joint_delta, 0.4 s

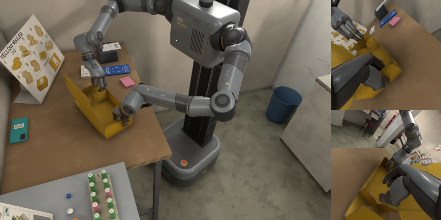R joints 30 76 -37 115 104 -57 -58, 505 -218 922, 15 1 -99, 2 100 1, 29, tips 17 24 123, 26 69 124, 6 70 124, -13 40 67. L joints 56 44 -71 102 79 -51 -33, 518 1 842, 12 9 -99, 7 99 10, 4, tips 17 -42 122, 25 -63 123, 6 -62 122, -14 -44 57. Torso joints 673. Base. Camera 909 672 1743, -49 -49 -72, -75 66 5

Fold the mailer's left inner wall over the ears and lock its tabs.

R486489480464500511445501t500499500i500500500m500500500r500500500 L495492497483507504492496t504474487i500506498m500507497r500501501 B500500500
